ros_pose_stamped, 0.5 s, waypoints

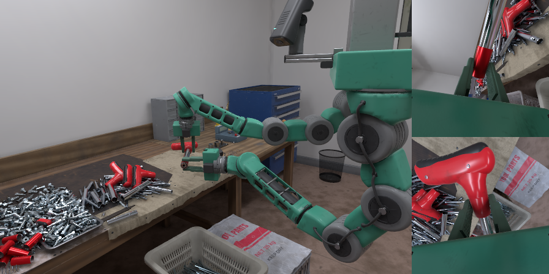R 636 -82 157, 7 -20 -98, -94 -35 0, 33. L 582 82 166, 99 14 -3, -3 -2 -100, 26. Base. Camera 116 963 531, 37 -89 -26, -93 -38 -3
right_pose: {position: {x: 0.6359, y: -0.0820, z: 0.1575}, orientation: {x: 0.816, y: -0.569, z: 0.086, w: 0.060}}
right_gripper: {position: 0.0334}
left_pose: {position: {x: 0.5821, y: 0.0823, z: 0.1659}, orientation: {x: -0.545, y: 0.469, z: -0.461, w: 0.521}}
left_gripper: {position: 0.0259}
base: {forward: 0.0000, left: 0.0000, turn_left: 0.000}

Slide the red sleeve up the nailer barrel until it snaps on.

right_pose: {position: {x: 0.6366, y: -0.0818, z: 0.1595}, orientation: {x: 0.815, y: -0.570, z: 0.086, w: 0.058}}
right_gripper: {position: 0.0001}
left_pose: {position: {x: 0.5809, y: 0.0811, z: 0.1676}, orientation: {x: -0.545, y: 0.469, z: -0.461, w: 0.521}}
left_gripper: {position: 0.0000}
base: {forward: 0.0000, left: -0.0001, turn_left: 0.000}
